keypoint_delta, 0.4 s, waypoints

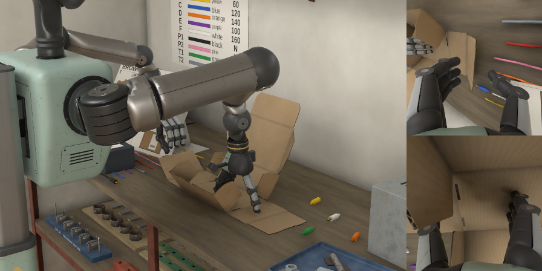R 94 723 1728, 3 100 4, -59 -1 81, 126, tips 0 -76 145, 23 74 147, 0 74 146, -23 74 147. L -109 658 2017, 29 85 -44, -48 53 70, 52, tips 0 36 145, 23 -34 146, 0 -34 146, -23 -34 146. Base. Camera 1591, 0 30 96, 100 1 0

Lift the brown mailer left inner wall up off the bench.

R498516499499497505509501492t500516506i500481506m500500500r500500500 L508520487507492490493507511t500492500i500508500m500508500r500508500 B500500500
